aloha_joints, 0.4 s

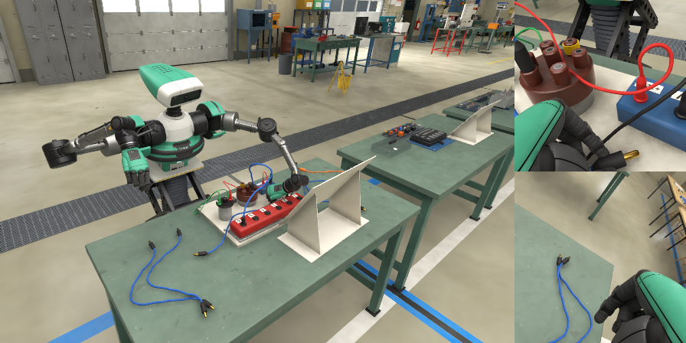R joints 117 80 -76 118 82 -90 45, 466 -324 320, 1 1 -100, 99 -14 1, 16, tips 15 25 124, 16 68 125, 6 44 74, -10 40 66, -21 39 60. L joints 100 36 -120 57 -46 104 76, 461 294 33, -37 30 -88, 62 78 1, 2, tips 16 -33 125, 16 -58 126, 7 -43 68, -10 -40 61, -21 -39 55. Torso joints 215. Base. Camera 1429 -644 917, -67 57 -48, 63 77 4
[1.753, 0.622, -2.099, 0.986, -0.810, 1.815, 1.320, 0.02, 0.016, -0.033, 0.125, 0.016, -0.058, 0.126, 0.007, -0.043, 0.068, -0.010, -0.040, 0.061, -0.021, -0.039, 0.055, 2.048, 1.402, -1.327, 2.068, 1.423, -1.569, 0.780, 0.16, 0.015, 0.025, 0.124, 0.016, 0.068, 0.125, 0.006, 0.044, 0.074, -0.010, 0.040, 0.066, -0.021, 0.039, 0.060, 0.215, 0.000, 0.000, 0.000]

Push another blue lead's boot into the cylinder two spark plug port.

[1.770, 0.631, -2.095, 1.001, -0.809, 1.827, 1.330, 0.00, 0.017, -0.058, 0.116, 0.020, -0.033, 0.116, 0.007, -0.043, 0.065, -0.010, -0.041, 0.057, -0.021, -0.040, 0.053, 2.049, 1.403, -1.327, 2.069, 1.424, -1.569, 0.780, 0.16, 0.015, 0.026, 0.124, 0.015, 0.068, 0.125, 0.006, 0.044, 0.074, -0.010, 0.040, 0.066, -0.021, 0.039, 0.060, 0.215, 0.000, 0.000, 0.000]
